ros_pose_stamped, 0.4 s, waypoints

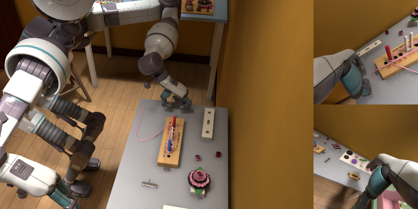R 398 -725 317, 0 0 -100, 99 -11 0, 119, tips 21 -14 152, 30 130 154, 6 130 155. L 638 -57 33, 0 0 -100, -100 -2 0, 17, tips 24 -32 134, 25 -85 135, 9 -54 93. Camera 724 -1035 988, -13 71 -69, 98 17 0
right_pose: {position: {x: 0.3982, y: -0.7246, z: 0.3172}, orientation: {x: -0.746, y: -0.666, z: 0.002, w: 0.001}}
right_gripper: {position: 0.1190}
right_thumb: {thumb_x: 0.0213, thumb_y: -0.0136, thumb_z: 0.1519}
right_index: {index_x: 0.0299, index_y: 0.1296, index_z: 0.1536}
right_middle: {middle_x: 0.0057, middle_y: 0.1303, middle_z: 0.1545}
left_pose: {position: {x: 0.6377, y: -0.0572, z: 0.0333}, orientation: {x: -0.715, y: 0.700, z: 0.001, w: 0.000}}
left_gripper: {position: 0.0173}
left_thumb: {thumb_x: 0.0242, thumb_y: -0.0317, thumb_z: 0.1341}
left_index: {index_x: 0.0255, index_y: -0.0849, index_z: 0.1353}
left_middle: {middle_x: 0.0088, middle_y: -0.0540, middle_z: 0.0932}

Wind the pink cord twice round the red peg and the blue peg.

right_pose: {position: {x: 0.3985, y: -0.7247, z: 0.3175}, orientation: {x: -0.746, y: -0.666, z: 0.002, w: 0.001}}
right_thumb: {thumb_x: 0.0212, thumb_y: -0.0135, thumb_z: 0.1519}
right_index: {index_x: 0.0300, index_y: 0.1295, index_z: 0.1536}
left_pose: {position: {x: 0.6123, y: -0.0570, z: 0.0918}, orientation: {x: -0.715, y: 0.700, z: 0.002, w: 0.001}}
left_gripper: {position: 0.0268}
left_thumb: {thumb_x: 0.0243, thumb_y: -0.0257, thumb_z: 0.1343}
left_index: {index_x: 0.0248, index_y: -0.0907, index_z: 0.1353}
left_middle: {middle_x: 0.0088, middle_y: -0.0540, middle_z: 0.0934}
